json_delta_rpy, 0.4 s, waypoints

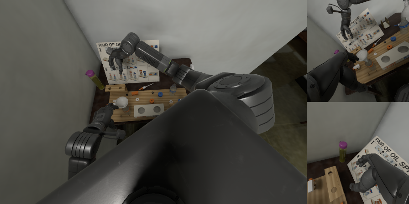R 553 -125 957, -8 32 -94, 98 19 -2, 65, tips 15 7 124, 24 87 125, 6 87 125, -10 41 66, -21 39 59. L 280 29 946, 12 -12 -99, -85 50 -16, 86, tips 15 4 124, 24 -98 125, 6 -97 126, -10 -40 66, -22 -39 59. Base. Head -36 64. Camera 41 -37 1452, 35 -26 -90, -59 -81 0

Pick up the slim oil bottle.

{"right": {"position": {"x": 97.4, "y": 133.6, "z": 1.4}, "rotation": {"roll": -16.1, "pitch": -3.6, "yaw": -2.5}, "thumb": {"thumb_x": 0.0, "thumb_y": -0.2, "thumb_z": 0.0}, "index": {"index_x": 0.0, "index_y": 0.2, "index_z": 0.0}, "middle": {"middle_x": -0.5, "middle_y": -0.2, "middle_z": 0.0}, "ring": {"ring_x": 0.0, "ring_y": 0.0, "ring_z": 0.2}, "little": {"little_x": 0.5, "little_y": -0.4, "little_z": -0.6}}, "left": {"position": {"x": 0.4, "y": 1.7, "z": 0.2}, "grip": 0.89, "thumb": {"thumb_x": 0.1, "thumb_y": -0.5, "thumb_z": 0.0}, "index": {"index_x": -0.1, "index_y": 0.7, "index_z": -0.1}, "middle": {"middle_x": -0.1, "middle_y": 0.5, "middle_z": -0.1}, "ring": {"ring_x": 0.0, "ring_y": 0.0, "ring_z": -0.5}, "little": {"little_x": 0.1, "little_y": 0.0, "little_z": 0.0}}, "head": {"pan": 0.2, "tilt": -0.1}}
